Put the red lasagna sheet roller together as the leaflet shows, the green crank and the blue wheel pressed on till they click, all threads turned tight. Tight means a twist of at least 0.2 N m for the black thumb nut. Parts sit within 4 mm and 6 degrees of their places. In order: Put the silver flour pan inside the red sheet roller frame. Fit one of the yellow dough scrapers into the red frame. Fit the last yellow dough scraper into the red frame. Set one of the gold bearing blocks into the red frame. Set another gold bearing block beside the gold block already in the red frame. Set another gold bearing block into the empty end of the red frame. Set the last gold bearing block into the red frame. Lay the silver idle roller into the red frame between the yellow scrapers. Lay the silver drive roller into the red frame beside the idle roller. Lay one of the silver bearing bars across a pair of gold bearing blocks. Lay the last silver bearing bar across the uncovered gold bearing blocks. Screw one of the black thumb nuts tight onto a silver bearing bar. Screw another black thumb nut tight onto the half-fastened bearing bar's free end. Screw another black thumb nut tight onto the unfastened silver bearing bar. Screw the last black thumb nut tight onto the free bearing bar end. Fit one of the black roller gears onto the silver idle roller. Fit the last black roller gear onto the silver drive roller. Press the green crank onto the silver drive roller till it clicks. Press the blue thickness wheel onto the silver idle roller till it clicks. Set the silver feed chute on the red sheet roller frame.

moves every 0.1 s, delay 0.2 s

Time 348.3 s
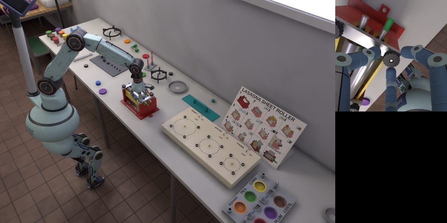C544 R454774567501600500431501427036t500474646i522513647m477513647e374678581

R500500500499445501500
R500500500500446501500
R500500500500446500500
R500500500500447500500
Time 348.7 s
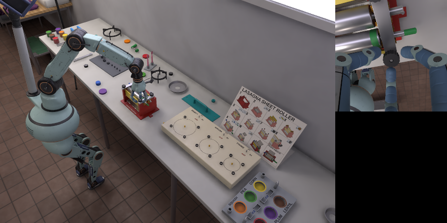C544 R454774567501600500506500400036t500474646i522513647m477513647e374678581

R500500500499446500500
R500500500499446500500
R500500500500446501500
R500500500500445501500
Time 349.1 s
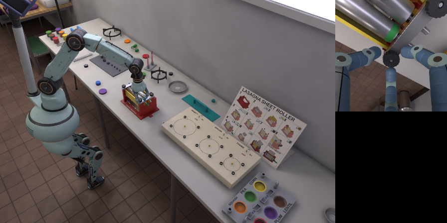C544 R454774567501600500577499436036t500474646i522513647m477513647e374678581

R500500500499446500500
R500500500499446500500
R500500500500446500500
R500500500500446500500
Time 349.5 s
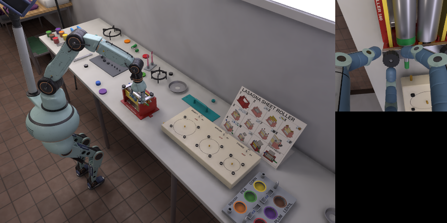C544 R454774567501600500599499513036t500474646i522513647m477513647e374678581

R500500500499446500500
R500500500499446500500
R500500500499446501500
R500500500499446501500
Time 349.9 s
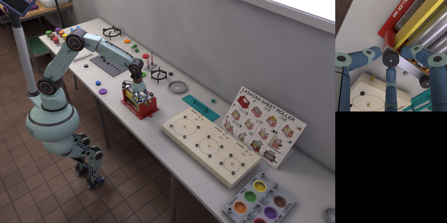C544 R454774567501600500559499581036t500474646i522513647m477513647e374678581

R500500500500446500500
R500500500500445500500
R500500500499446500500
R500500500499458500500
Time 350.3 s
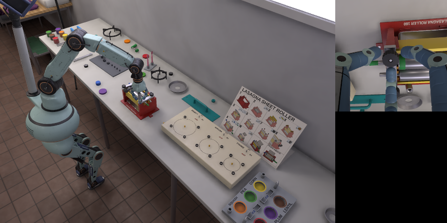C544 R454774567501600501481500598036t500474646i522513647m477513647e374678581

R500500500500480500500
hold
R500500500500500500500
hold
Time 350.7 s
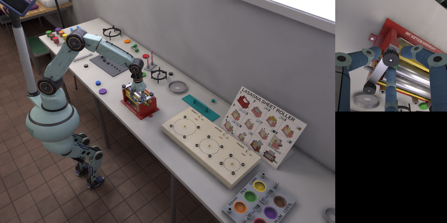C544 R454774567501600500437500578036t500474646i522513647m477513647e374678581

Rt500504500i495498500m505497500
hold
Rt500504501i495497500m505497500
Rt500504501i495497500m505497500
Rt500505500i496497500m505497500
Rt500502499i498499499m502499499
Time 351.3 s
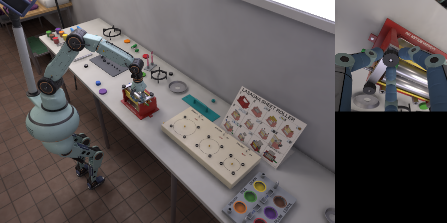C544 R454774567501600500437500578027t500478646i518511647m482510647e374678581

Rt500507496i491495495m509495495
Rt500513493i484490490m516491490
Rt500517492i479488487m521488487
Rt500516493i480488488
R500500500500512500500
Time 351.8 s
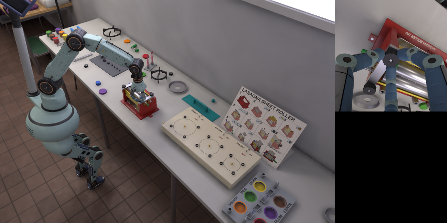C544 R454774567501600500438500578022t500481646i516510646m484509646e374678581

R500500501500533500500
R500500501500548500500
R500500500501553500500
R501500500501554499500
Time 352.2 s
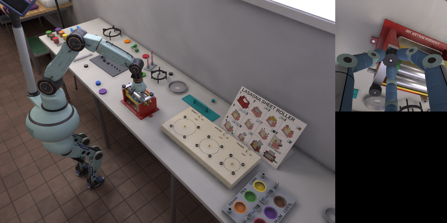C544 R454774567501600500457500590021t500481646i516508646m485509646e374678581

R501500500500553500500
R500499500501553500500i479490488m518488489
R500500500501554500500
R500500500500553500500
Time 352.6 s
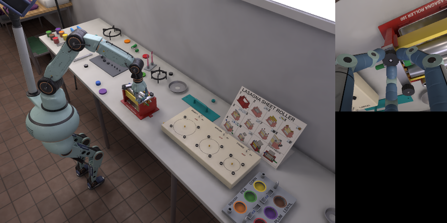C544 R454774567501600500535500594021t500481646i516508646m486509646e374679581

R501499500500554500500
R501499500501553499500
R500500500501553499500
R500500500500553499500
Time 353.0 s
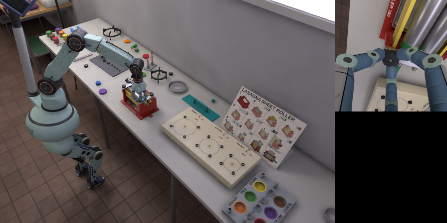C544 R454774567500600500592500539021t500481646i516508646m485509646e375679581

R501499500500553500500
R501499500501553500500i479491488
R500500500501553499500
R500499500500554499500
